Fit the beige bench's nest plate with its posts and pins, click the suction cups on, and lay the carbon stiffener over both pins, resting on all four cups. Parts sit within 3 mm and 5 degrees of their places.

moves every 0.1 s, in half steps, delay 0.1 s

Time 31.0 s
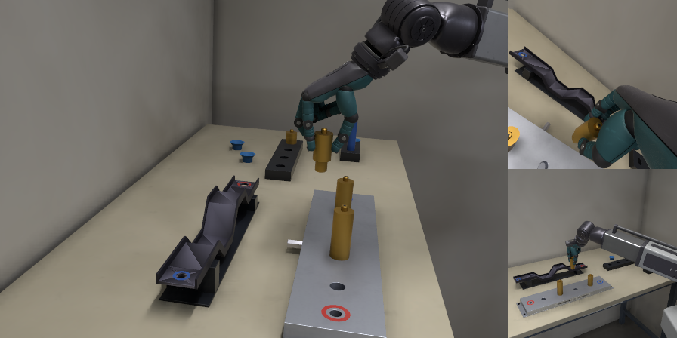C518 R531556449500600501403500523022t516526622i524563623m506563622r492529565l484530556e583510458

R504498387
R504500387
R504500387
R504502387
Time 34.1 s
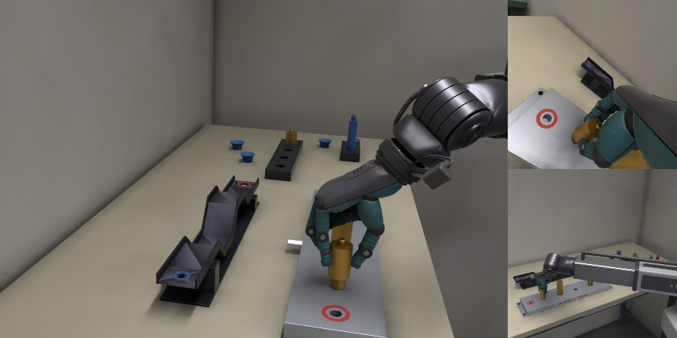C518 R533582404500600500403500522022t515526622i524563623m506563623r492529564l483530556e582531417

R500510503
R500508503
R500506503
R500508503
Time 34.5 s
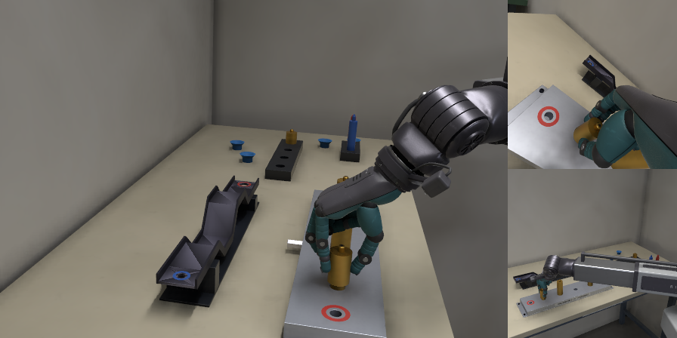C518 R533585404500600500403500522022t515526622i524563623m506563623r492529564l483530556e582533417

R500508503
R500508503
R500506503
hold
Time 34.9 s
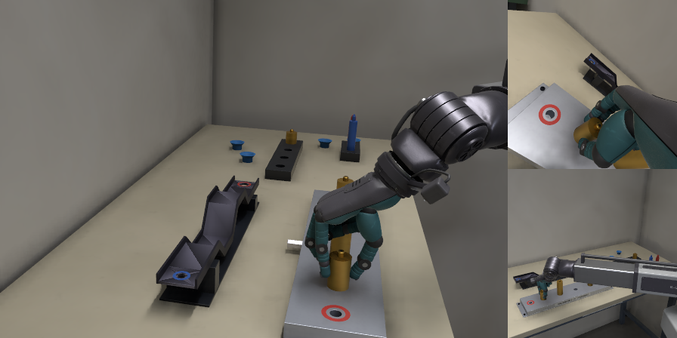C518 R533587405500600500403500522022t515526622i524563623m506563623r492529564l483530556e582535417

hold
Rt502512497i499493499m500495498r500500499l500500501
R500500503t500501500i500499500m500499500r500500499l500500501
Rt500499500i500501500m500501500r499500500l501500500
Rr499500500l501500500
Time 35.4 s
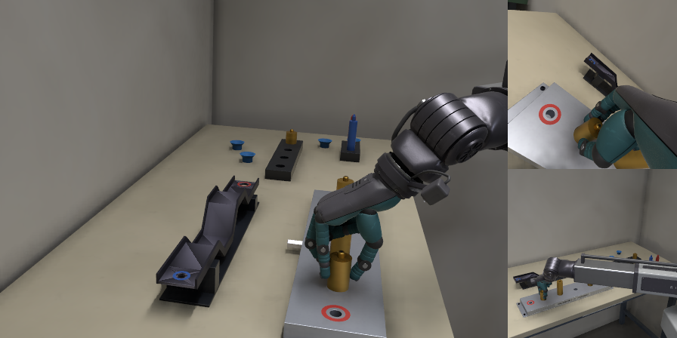C518 R533587405500600500403500522024t516525622i524564623m506563623r492529565l483530557e582535417

Rt500500499i500501500m500501500r500500499
R500494503t500499500i500502500m500501500r500500499
R500470503t500496500i500508500m500505500
R499442506t500492500i500510499m500512499r500500504l500499504
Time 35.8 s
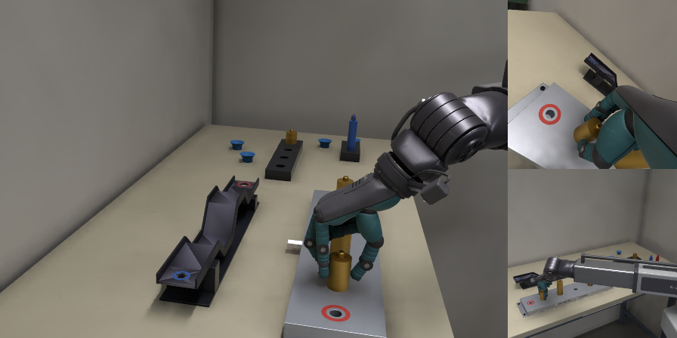C518 R533586405500600500403500522028t515523622i524566623m506565623r492528565l483530556e582535417

R499418518t500491500i500511499m500513499r500502509l500500507
R500412538i500508500m500510500l499502512
R500428570t500498500r500501505
R498452597t500501500r499501503
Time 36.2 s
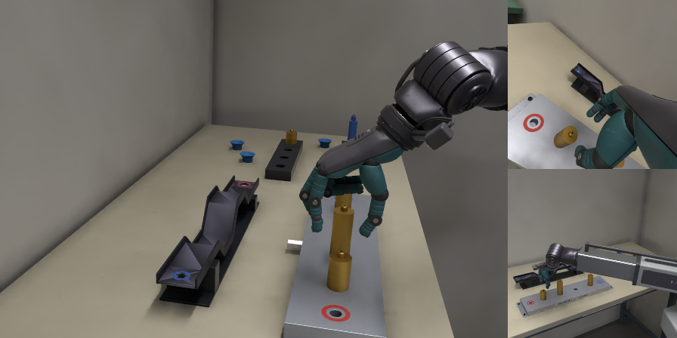C518 R533572408500600500403500522048t515515622i524577623m506578622r492530572l483530563e582522420

R496472613r499501503
R497486618r499501503l500501502
R497496618l500501502
R497498618
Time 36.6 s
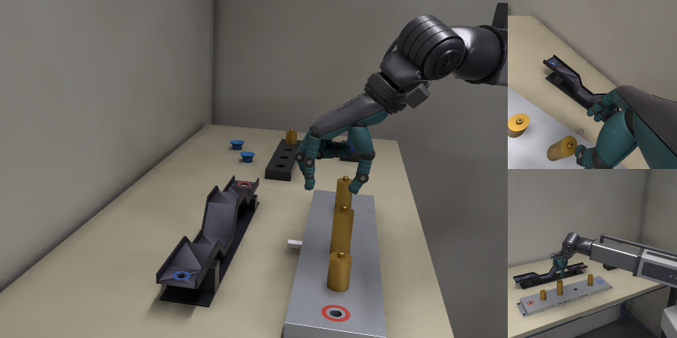C518 R533565432500600500402500522049t515516622i524579623m506580623r491531577l482532569e583517439

R497498618
R497498618l501500501
R497500618
R497500618501502502500
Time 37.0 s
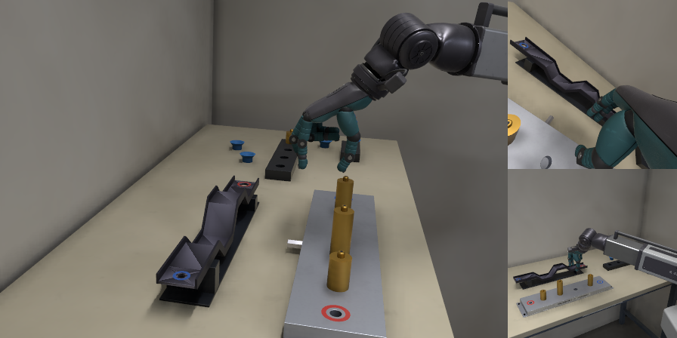C518 R532565456500600500402500522049t515516622i524579623m506580623r491531578l482532570e584517460

R499500617
R499500617
R497500618
R498500619
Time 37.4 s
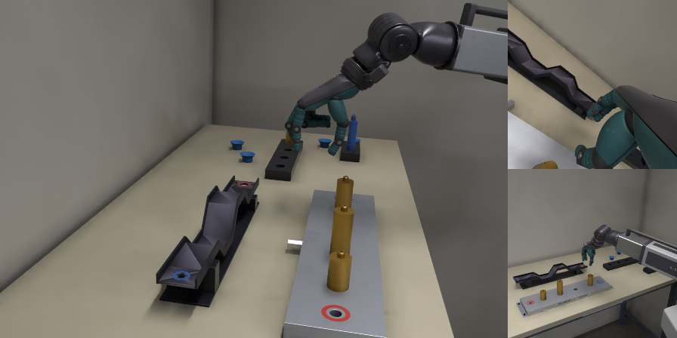C518 R532565480499600500403500523049t515516622i524579623m506580623r491531578l482532570e585517480

R497500618
R497500618
R497500618
R500500618
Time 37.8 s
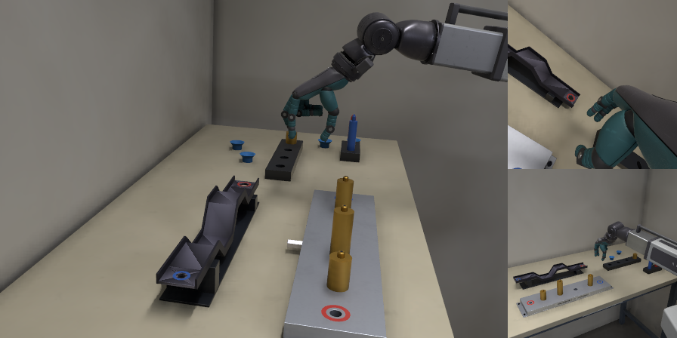C518 R531565505500600500403500523049t515516622i524579623m506580623r491531578l482532570e585517500

R499500617
R497498618
R497498618
R497500618
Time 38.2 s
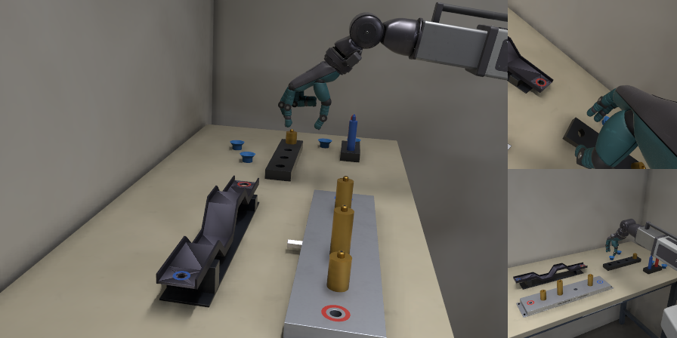C518 R531565529500600499403500523049t515516622i524579623m506580623r491531578l482532570e584517520

R499500617
R499500617
R499500617
R499502617
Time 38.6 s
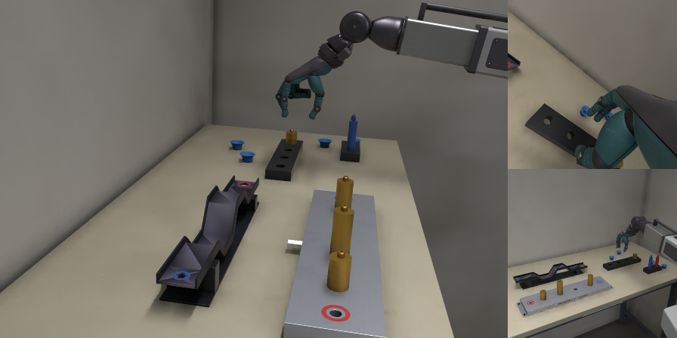C518 R531565553500600499403500523049t515516622i524579623m506580623r491531578l482532570e583517540

R500508618
R499516617
R498534609
R500550595502500499500
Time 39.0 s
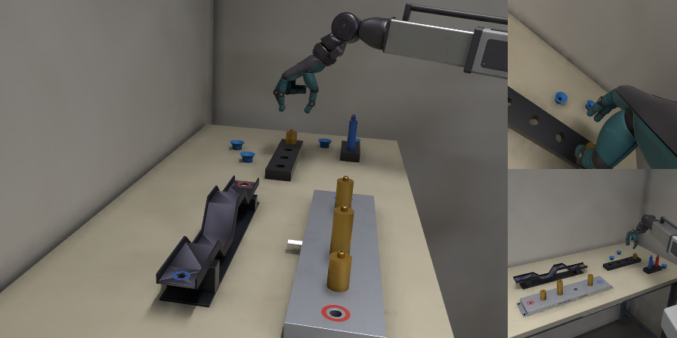C518 R530567576499600499403500523049t515516622i524579623m506580623r491531578l482532570e581518561

R500560564
R499558534
R500536513
hold
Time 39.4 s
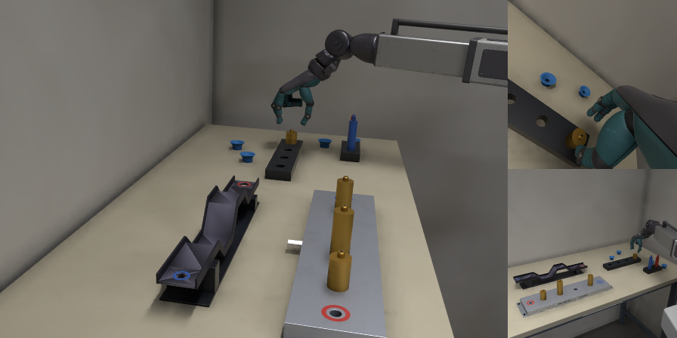C518 R530579588500600500403500522049t515516622i524579623m506580623r491531578l482532570e580528573

R501500502
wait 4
R500500500
hold
hold
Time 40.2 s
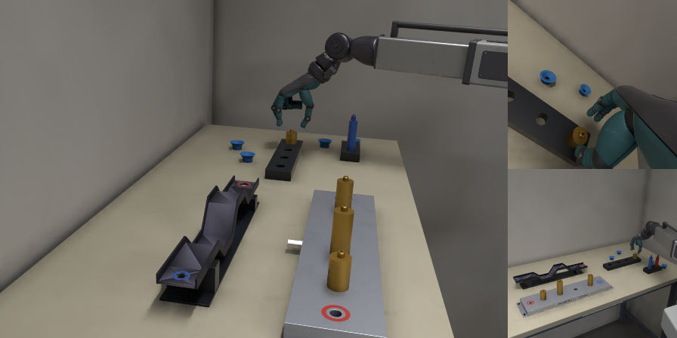C518 R530580588500600500403500523049t515516622i524579623m506580623r491531578l482532570e580529573

R501500502
hold
R501510502t500503500i500501500m500496500
R501528502t500504500i500499500m500495500
R501540502m500495500
R500540503m500495500
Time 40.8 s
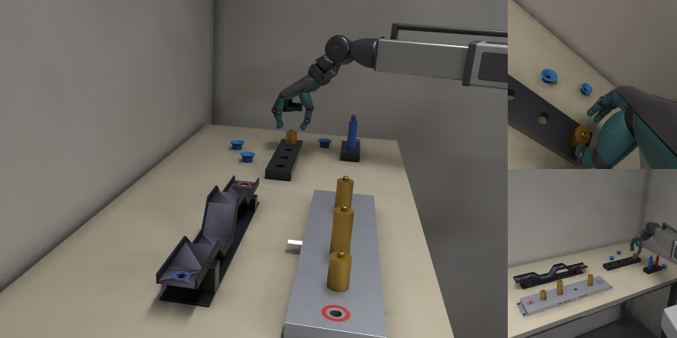C518 R530582588500600500403500523046t515518622i524580623m506577623r491531578l482532570e580531573

R500532503m500495500
R501522502t500501500i500499500m500495500
R501512502t500503500m500495500
Rt500504500i500499500m500495500
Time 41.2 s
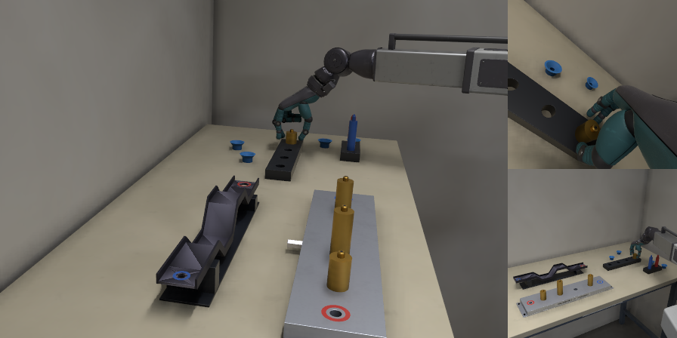C518 R530589588500600500403500523040t515519622i524579623m506571623r491531578l482532570e580537573

Ri500497500m500495500
Rt499504500i500493500m500495500
Rt499504500i500492500m500495500
Rt500504500i500491500m500499500
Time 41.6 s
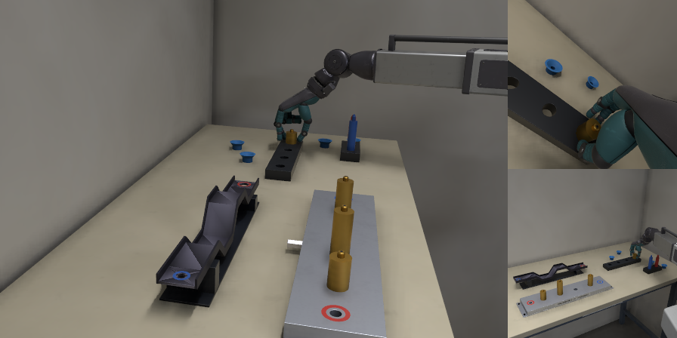C518 R531590588500600500403500523032t515523622i524575623m506565623r491531578l482532570e580538573

Rt500499500i500492500
Ri500492499
Ri500492499
Ri500496500
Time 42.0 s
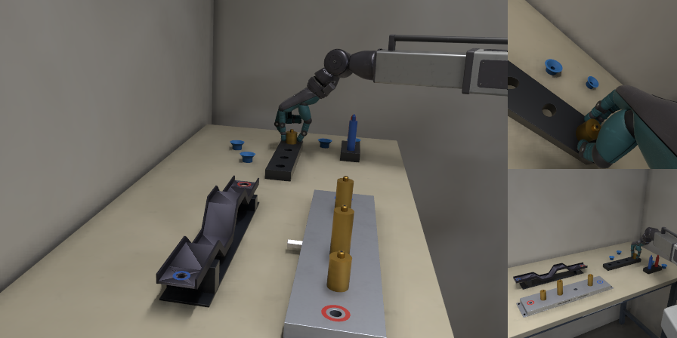C518 R531590588500600500403500523027t515523622i524565623m506565623r491531578l482532570e580538573

Rt501510498i499497499m500495498r500500498l501500500
R501484502t502517496i498494499m500492497r501499496l501499496
R501458502t502521494i498491498m499490496l502499496
R501428502t501515496i498492498m499493497r500499496l502499496
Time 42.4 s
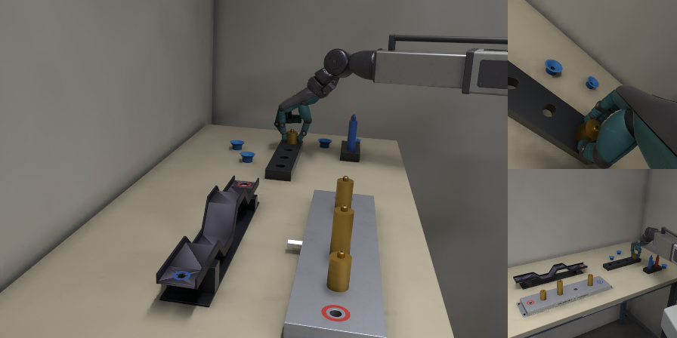C518 R530589588500600500403500523024t515525622i524564623m507563623r491531577l482532569e580537573

R501408502t501515495i498491498m499492497r500499496l502500496
R500404497t502518495i498490498m500491497r500499496l501499496
R501416489t502520493i499489497m500490496r500499496l501499496
R502440465t502521493r500499496l500499496
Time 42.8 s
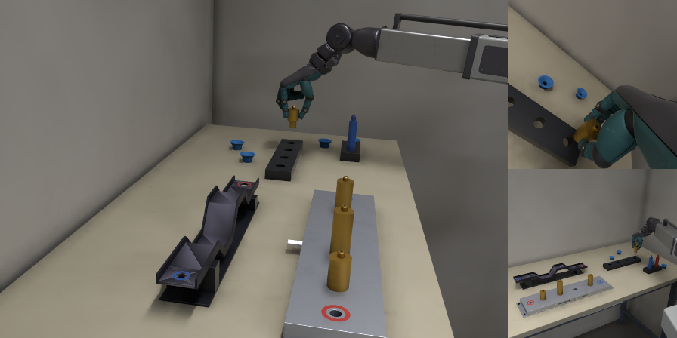C518 R531571588500600500403500523023t515525622i523563623m506563623r492530573l484531563e580522573

R506464431r500499496
R508484401r500499496l500500498
R510494392r500499496l501501498
R509500390
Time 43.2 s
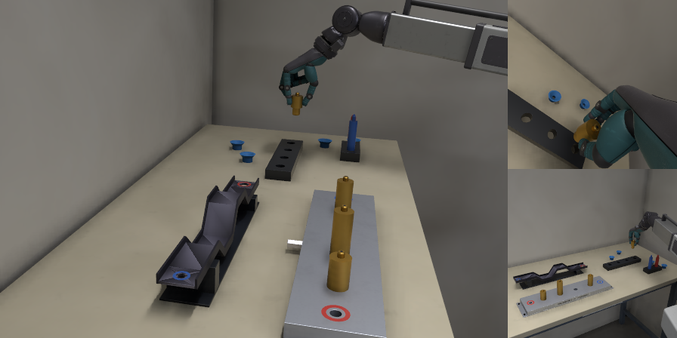C518 R532563575500600500403500523022t515525622i524563623m506563623r492529568l483530559e582515561

R509500390r500500497l500501499
R509500390
R509500390
R508500388r500501497
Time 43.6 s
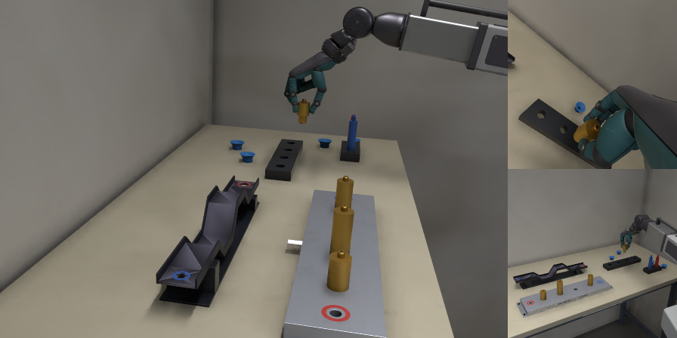C518 R534563551500600501403500523022t515525622i524563623m506563623r492528566l483531557e585515541

R509500387
R511500389
R509498390
R507498391497500500500
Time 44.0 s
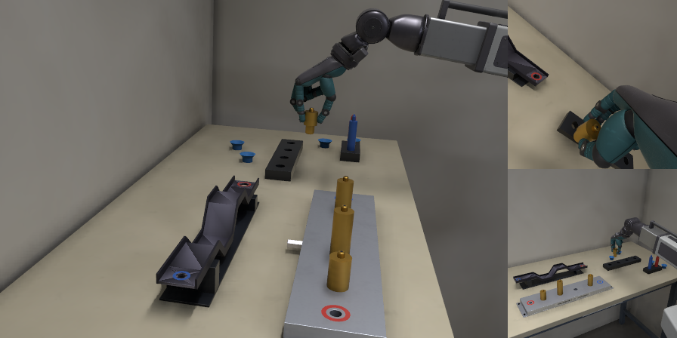C518 R535563527500600501403500523022t515525622i524563623m506563623r492529564l483531557e588515521

R509500390
R509500390
R509498390
R509498390
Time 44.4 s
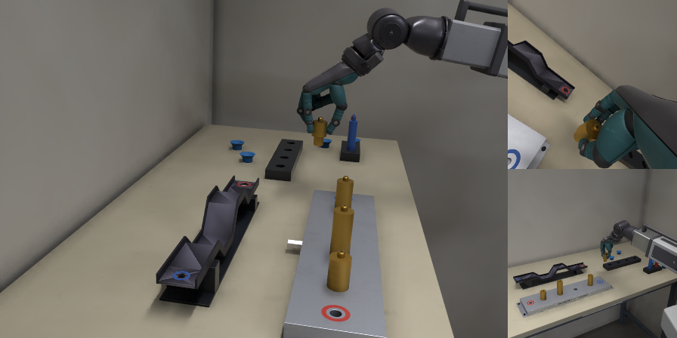C518 R537563504500600500403500523022t515525622i524563623m506563623r492529564l483531557e590515502

R509500390
R509500390
R509498390
R509498390
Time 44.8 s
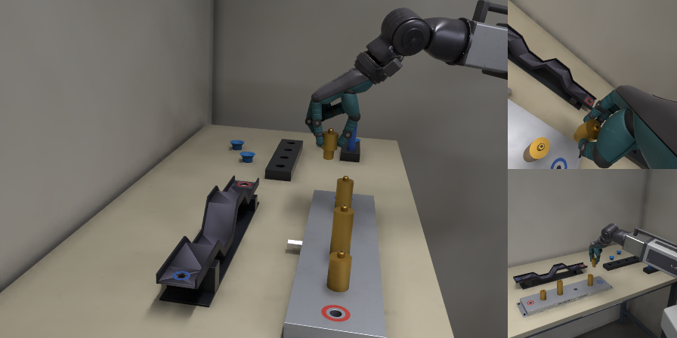C518 R539563480500600501403500523022t515525622i524563623m506563623r492529564l483531557e592515482

R509500390
R507506397
R505518411
R504538438
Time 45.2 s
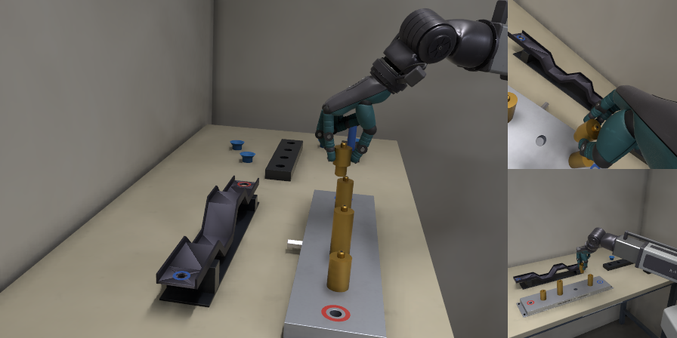C518 R541563457500600501403500523022t515525622i524563623m506563623r492529564l483531557e593516463

R503564472
R501574494
R500572503
R500550503
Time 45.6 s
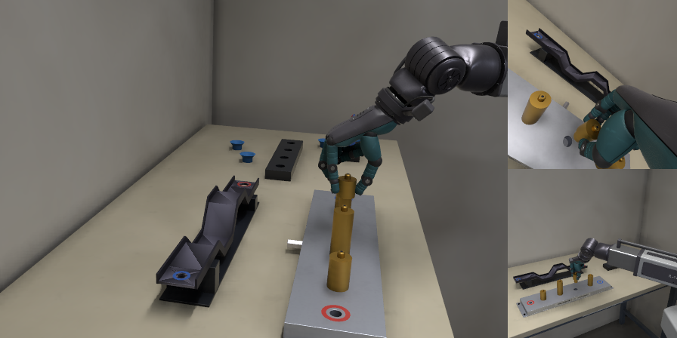C518 R542575449500600500403500523022t515525622i524563623m506563623r492529564l483531557e593525456

R500524503
hold
hold
hold
